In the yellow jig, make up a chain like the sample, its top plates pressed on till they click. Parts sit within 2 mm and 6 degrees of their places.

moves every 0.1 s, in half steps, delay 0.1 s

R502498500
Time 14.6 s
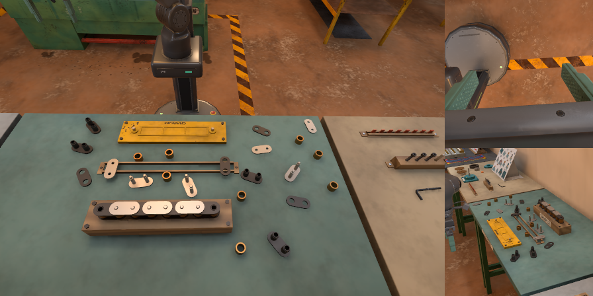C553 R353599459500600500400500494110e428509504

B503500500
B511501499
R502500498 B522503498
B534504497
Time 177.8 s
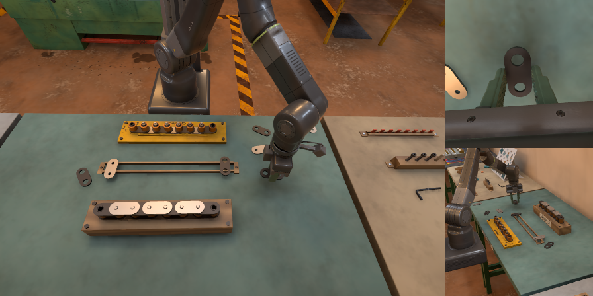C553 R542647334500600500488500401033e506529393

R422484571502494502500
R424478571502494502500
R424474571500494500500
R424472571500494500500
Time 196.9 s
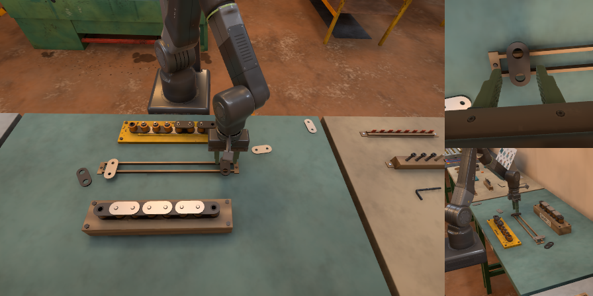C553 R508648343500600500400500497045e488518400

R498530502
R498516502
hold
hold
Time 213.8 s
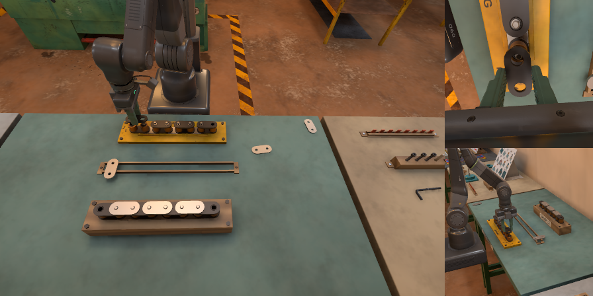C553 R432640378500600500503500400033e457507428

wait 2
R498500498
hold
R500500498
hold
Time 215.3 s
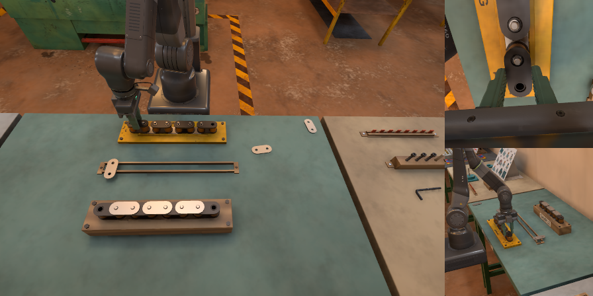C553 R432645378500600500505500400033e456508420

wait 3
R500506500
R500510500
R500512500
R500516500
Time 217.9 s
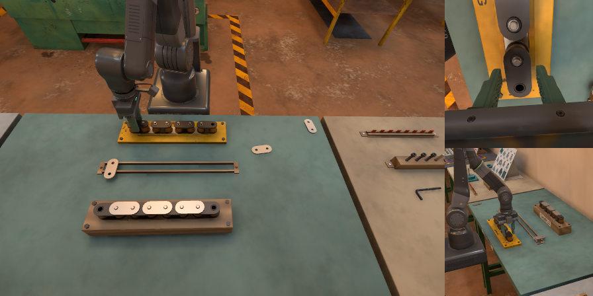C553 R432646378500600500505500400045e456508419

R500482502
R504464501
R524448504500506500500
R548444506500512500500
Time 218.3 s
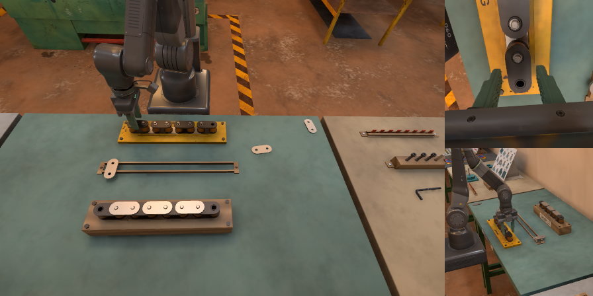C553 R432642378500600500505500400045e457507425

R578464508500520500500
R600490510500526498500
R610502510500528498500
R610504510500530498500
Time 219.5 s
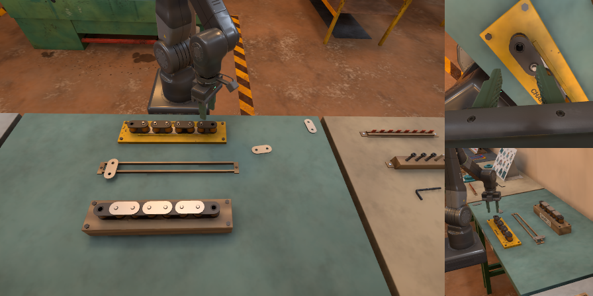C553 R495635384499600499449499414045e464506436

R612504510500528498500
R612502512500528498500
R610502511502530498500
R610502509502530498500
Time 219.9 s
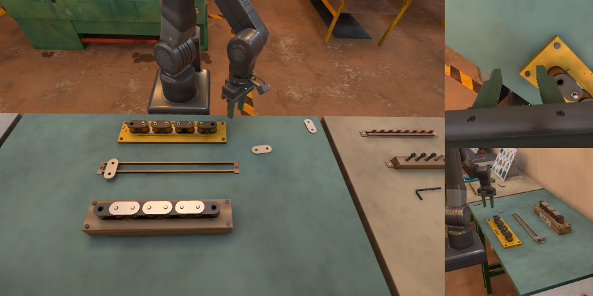C553 R519636386499600499432499427045e476508431

R610504508500528498500
R610504509500528498500
R610504511500530498500
R610502511500530498500
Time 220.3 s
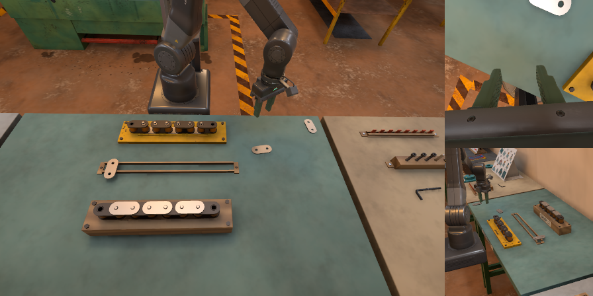C553 R543636388499600500418499443045e491512427

R608502509500528498500
R608502509500528498500
R608502511500528498500
R606502511500528498500
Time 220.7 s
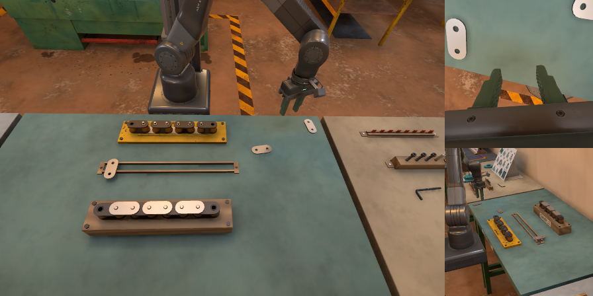C553 R567636390499600500407499463045e506518426

R600508508500526498500
R590516508500522498500
R558526505500516498500
R524530504500508498500
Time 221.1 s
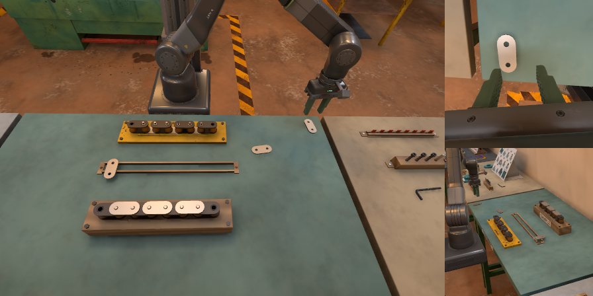C553 R589639393499600500402499481045e521527426

R504520501
hold
hold
hold
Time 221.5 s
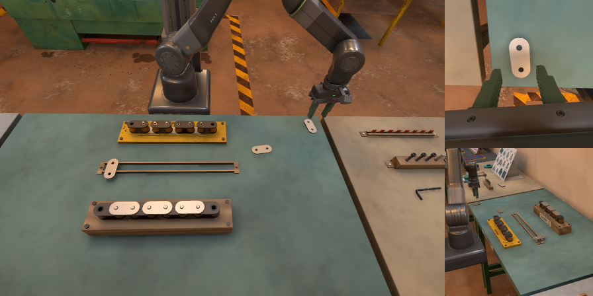C553 R593643393500600500401500485045e525530425

hold
hold
R496498501
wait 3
R498512500
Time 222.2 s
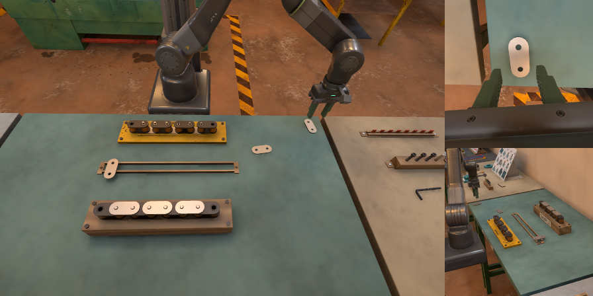C553 R592643393500600500401500485045e525529425

R496528499
R496546499
R498554500
R498546500
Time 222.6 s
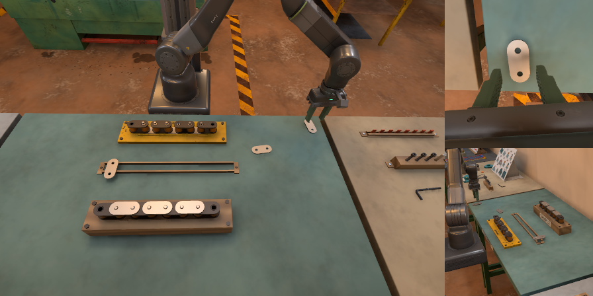C553 R592649393500600500401500485045e527532425

R498530500
R498516500
R498510500
hold
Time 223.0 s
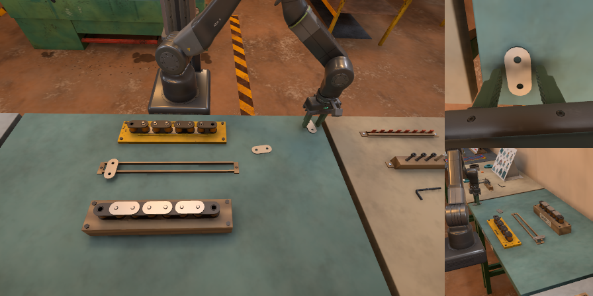C553 R592656393500600500401500485045e531535424

hold
R498500502500502500460
R498500502500502500460
R498498500500500500460
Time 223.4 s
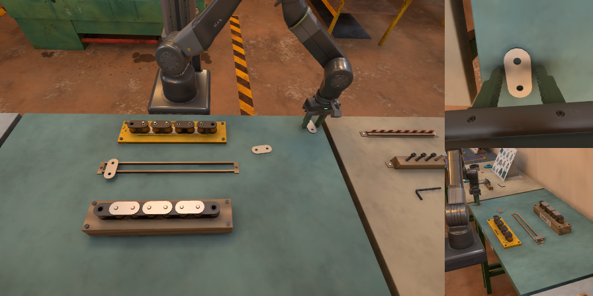C553 R592657393500600500401500486045e531535424

R498498500
R500498500500500500460
hold
hold
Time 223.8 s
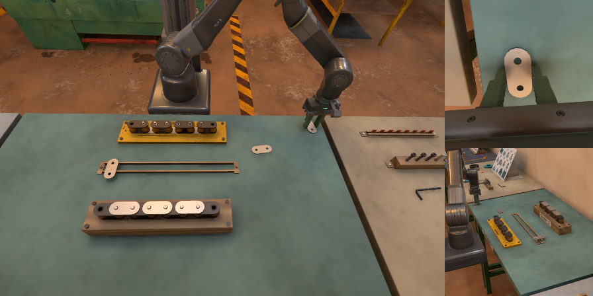C553 R592657393500600500401500486033e531535424

hold
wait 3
R498480500
R492462499500498500500
R468454497500488500500
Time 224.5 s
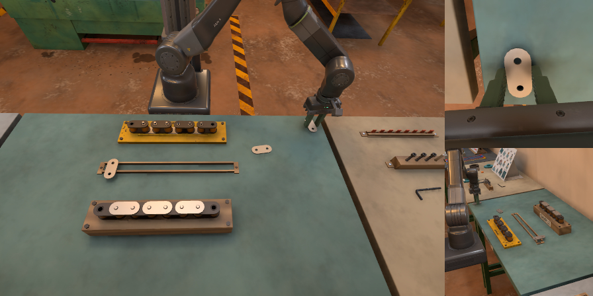C553 R592655393500600500401500485033e531535424

R438458494500478500500
R416472491500470500500
R403488488500464500500
R397498488500460500500
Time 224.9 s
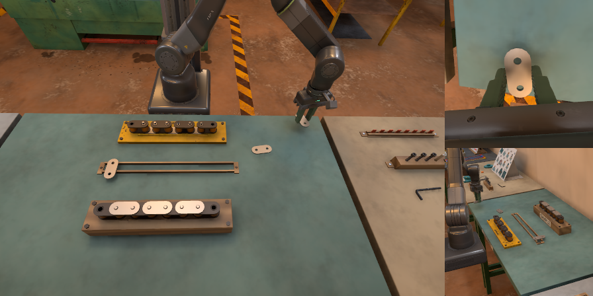C553 R578648391500600500405500468033e520526424

R395498487500460500500
R395494487500462502500
R395490487498462502500
R397486488500462502500
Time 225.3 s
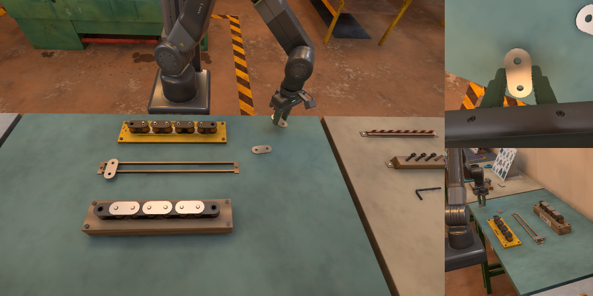C553 R556647388500600500419500441033e508519424

R397482488500462500500
R397476488500462500500
R397472488500460502500
R397470488500460502500
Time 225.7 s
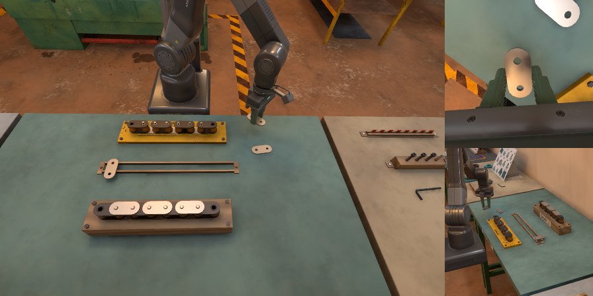C553 R533643386501600500440501420033e492513425

R397470488500462502500
R397474488500462502500
R397482488500462502500
R397490488500462500500
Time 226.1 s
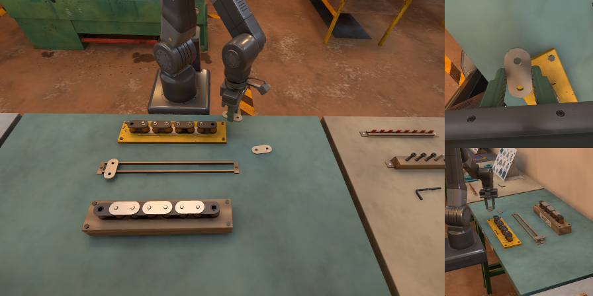C553 R511637383500600500466500406033e476508429

R397496488498460500500
R399498488498462502500
R409500487500466502500
R435510490500476502500
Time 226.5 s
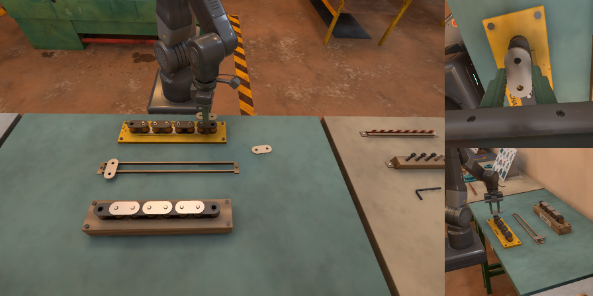C553 R489637381501600500494500400033e465507434

R462520494500486502500
R485514495
R496504499500498502500
hold
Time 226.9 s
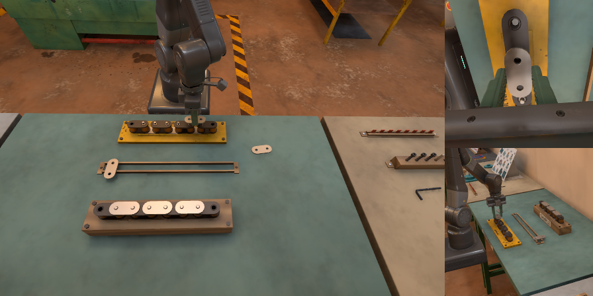C553 R482639379500600500503500400033e465507432

R500500500
hold
R500506500
R500514500
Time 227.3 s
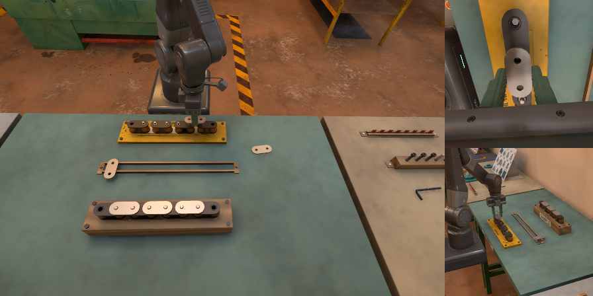C553 R482640379500600500503500400033e465507432

R500516500
R500512500
R498510500
R498510500
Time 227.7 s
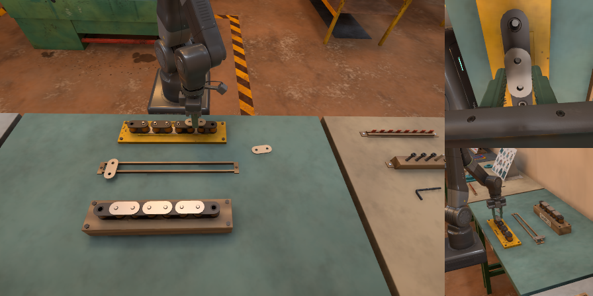C553 R482643380500600500503500400033e468507429

hold
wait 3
R500506500
R500510500
R500512500
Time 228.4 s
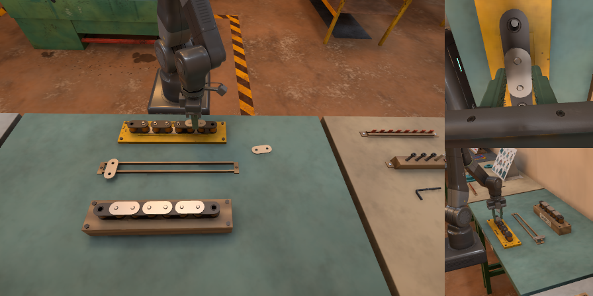C553 R482644379500600500503500400033e469507427

R500514500
R500516500
R498518500
hold
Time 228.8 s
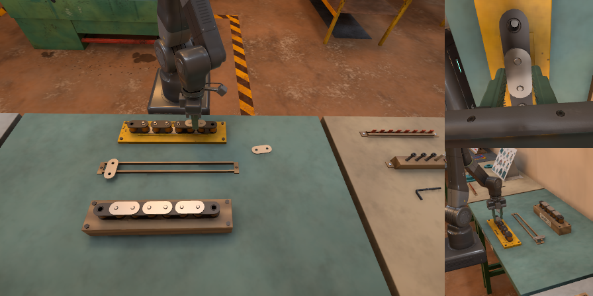C553 R482644379500600500503500400033e469507427

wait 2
R498506500
R498500500
R498496500
R498494500
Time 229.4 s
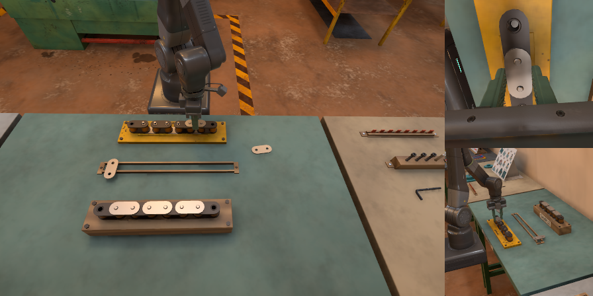C553 R482644379500600500503500400033e469508427

hold
hold
R500496500
R500498500500500500513
hold
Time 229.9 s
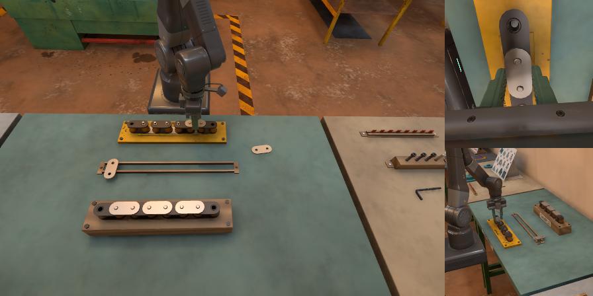C553 R482644379500600500503500400033e469508427

R500500500
R498500502
R498498502
R500484502
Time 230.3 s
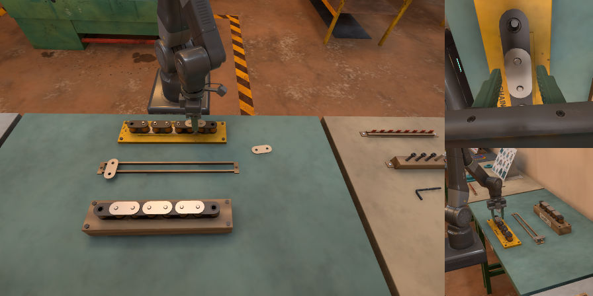C553 R482644379500600500503500400046e469507427

R504468499
R521456493500498500500
R545454487500496500500
R572472479500494500500
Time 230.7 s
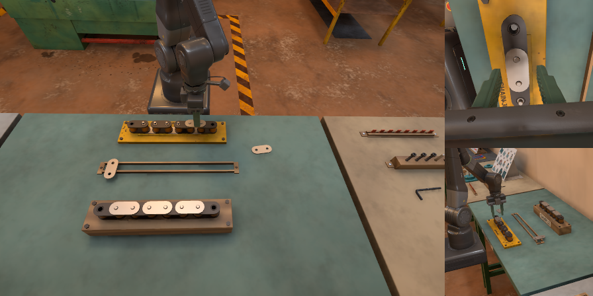C553 R485637378500600500504500400046e465507432

R591494474500494500500
R600504471500494500500
R600504471500494500500
R600504471500492498500
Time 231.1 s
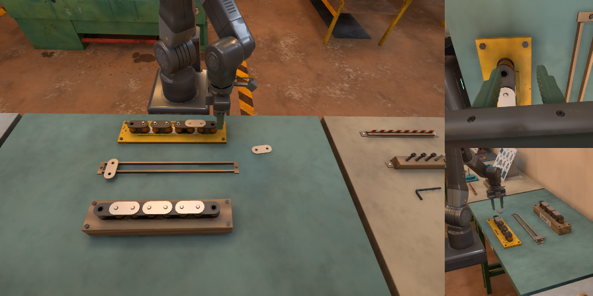C553 R505635373499600500509500400046e472508428

R600504471500492498500
R600504471500492498500
R597506473500494498500
R589512474500494498500
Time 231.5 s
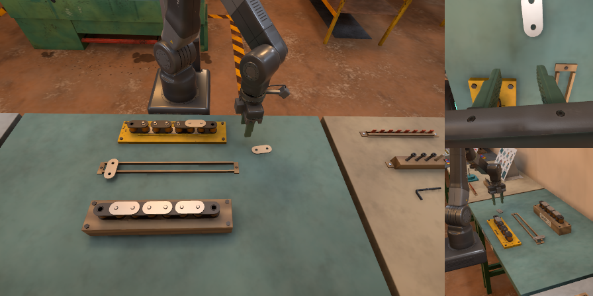C553 R527636367499600500515500401046e485511420

R576520478
R549528488500496500500
R521530495
R504518499
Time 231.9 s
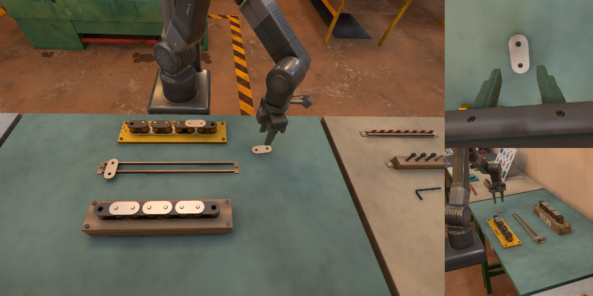C553 R541641363499600501518501402046e498517413

R498506500498500498500
hold
hold
R498512502
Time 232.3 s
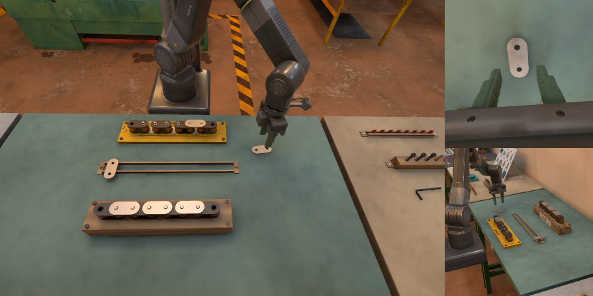C553 R541643362500600500518500402046e500518412

R498528502
R498544502
R498554502
R498546502
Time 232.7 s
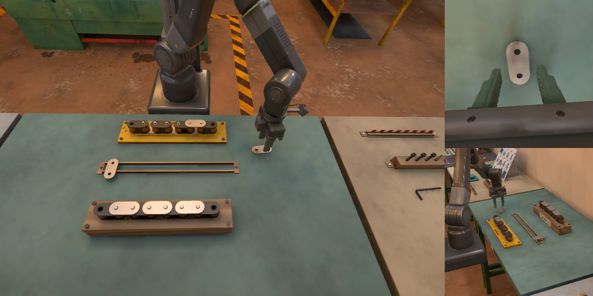C553 R541650363500600500518500402046e503520410

R498530500
R496516499
R498510502
R498504502
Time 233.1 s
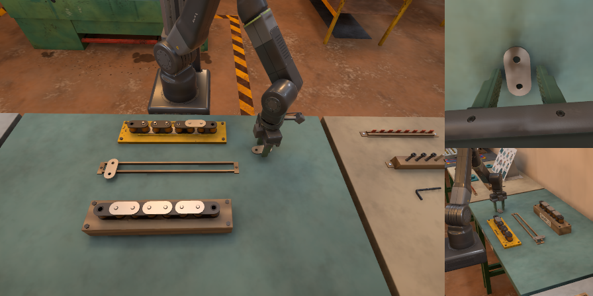C553 R541657362500600500518500402046e507523407

hold
hold
R498498502500500500460
R498498502500500500460
R500498500500500500460
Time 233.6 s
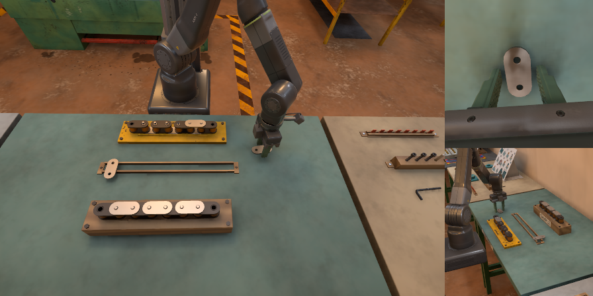C553 R541657363500600500518500402046e508524406

R500500500500500500467
hold
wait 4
R498480502
R493460503
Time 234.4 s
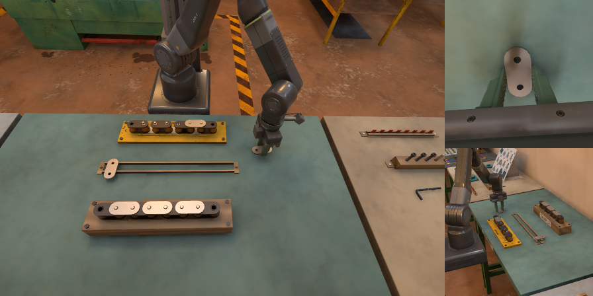C553 R541657362500600500518500402033e508524406

R473444506
R445438512500504500500
R418444517
R401456521500504500500
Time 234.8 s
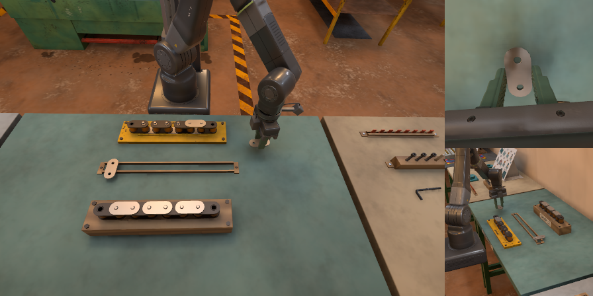C553 R535647364500600500517500401033e498518412

R395464522500506500500
R393468521500506500500
R391476523500506502500
R389486523500506502500
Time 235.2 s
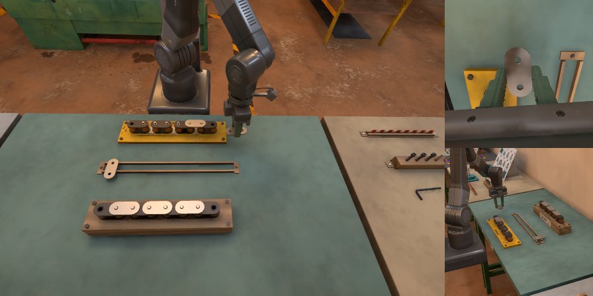C553 R514638368501600500513500401033e481510421

R389494523500506502500
R389498523500506500500
R389500523500506500500
R389500523502506502500
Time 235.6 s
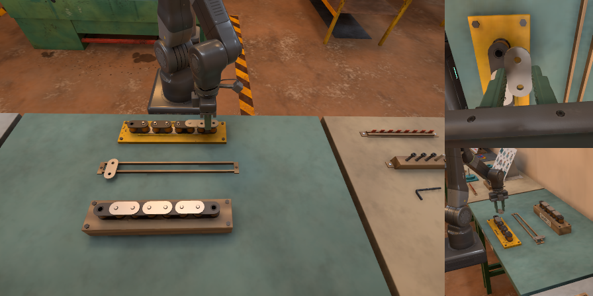C553 R490636373501600500509500400033e468507429

R393500521502506502500
R402502519500504502500
R429512515500504502500
R460520508
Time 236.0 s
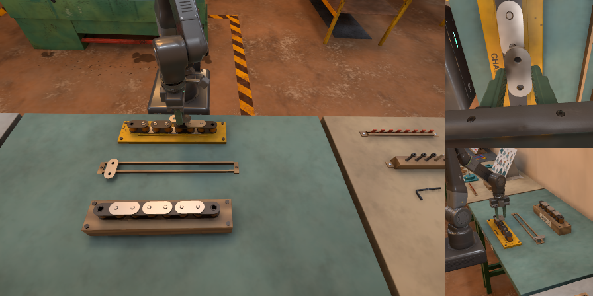C553 R467637378501600500504500400033e461506436

R484514501
R496506499500500502500
R500500500
hold
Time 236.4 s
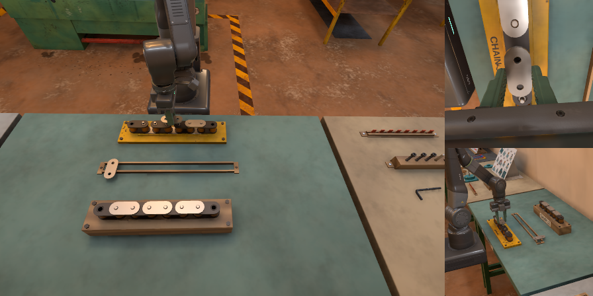C553 R462639379500600500503500400033e462506434

hold
hold
R500500500
R502502500
hold
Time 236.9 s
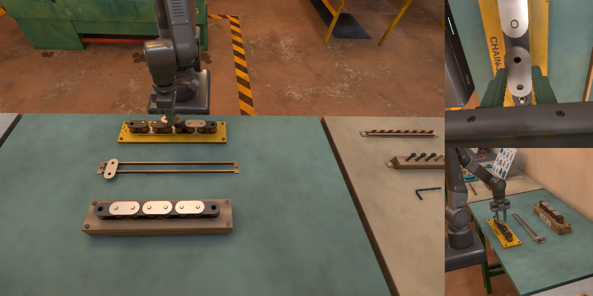C553 R462639379500600500503500400033e462506434

hold
hold
R498506500
R498514500
R498514500
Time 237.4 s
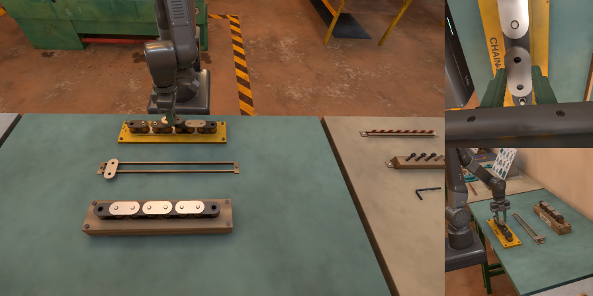C553 R462641379500600500503500400033e462507433

R500512500
R500510500
R500510500
R500506500
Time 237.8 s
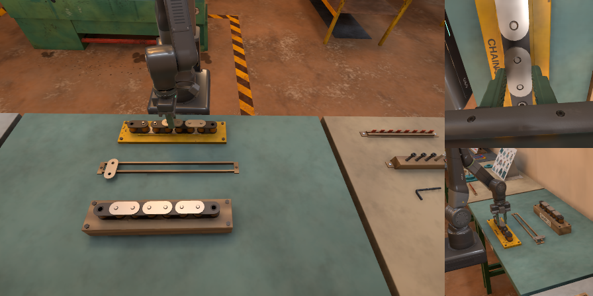C553 R462643379500600500503500400033e463507429

R500502500
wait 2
R500506500
R500510500
R500512500
R500516500
R500518500
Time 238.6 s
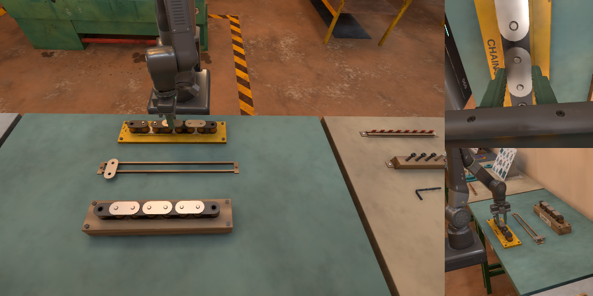C553 R462644379500600500503500400033e464507428

R500518500
hold
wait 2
R500506500
R500500500
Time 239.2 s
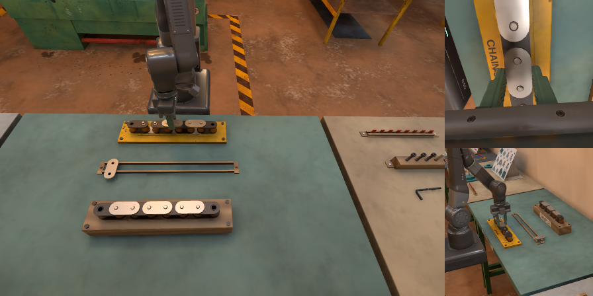C553 R462645379500600500503500400033e464507427

R500496500
R500494500
hold
hold
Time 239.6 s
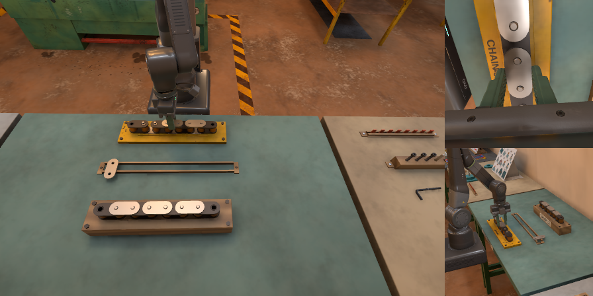C553 R462645379500600500503500400033e464507427

R500498500
R500500500500500500513
hold
R500500500
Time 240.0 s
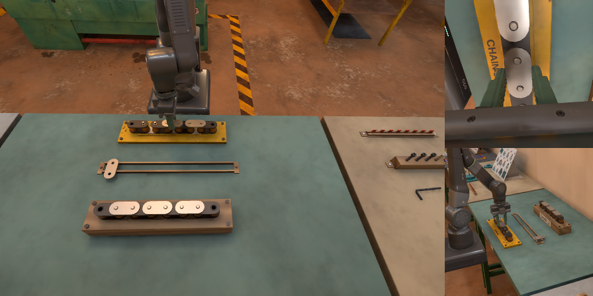C553 R462645379500600500503500400033e464507427

hold
hold
hold
R500498500
R500484502
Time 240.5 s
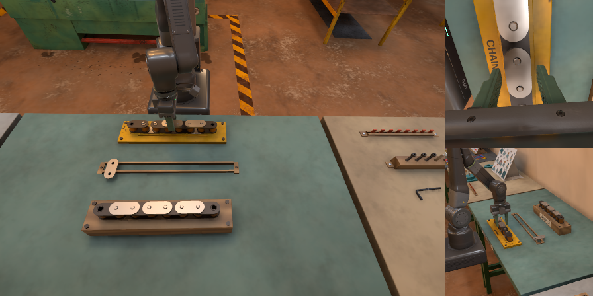C553 R462645379500600500503500400046e464507427

R498466500500502500500
R489454490500514500500
R479454480500526500500
R468472471500534500500
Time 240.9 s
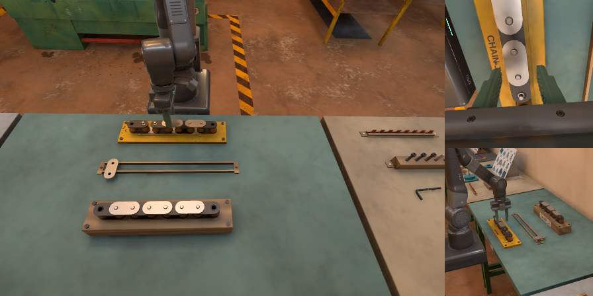C553 R460637377500600500496500400046e461506434

R461492463500536500500
R460500461500536500500
R461502463500538500500
R465502466500538502500
